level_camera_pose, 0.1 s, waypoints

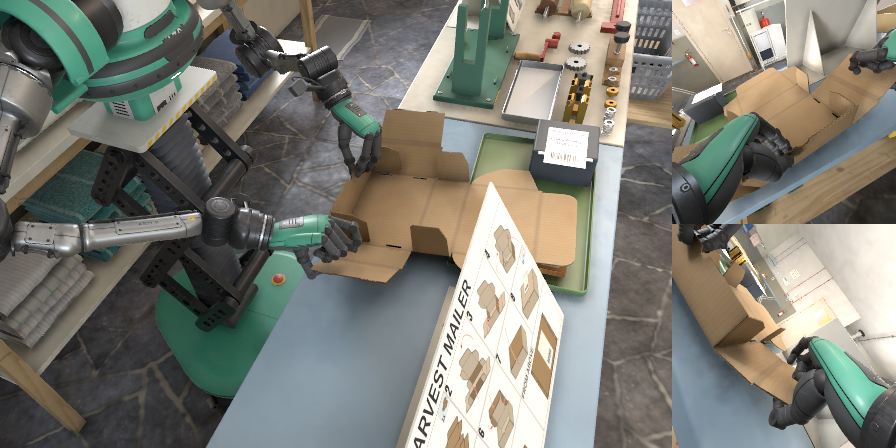R -53 713 580, 54 81 -24, 84 -49 24, 32, tips 15 14 108, 16 79 109, 6 44 74, -10 40 66, -21 39 60. L -21 714 822, -10 93 -35, -88 8 48, 0, tips 17 -39 123, 22 -52 125, 4 -50 124, -12 -48 121, -28 -49 109. Base. Camera 784, -6 73 69, 100 9 0
R487678395554581476584451524032t500500500i500500500m500500500r500500500l500500500 L495678455490593465412508548000t500500500i500500500m500500500r500500500l500500500 B500500500

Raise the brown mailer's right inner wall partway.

R488671401554581477584452526032m500500501 L495681455490594466412508548000t503468483i497520490m500506497r501504498l500499500 B501500500
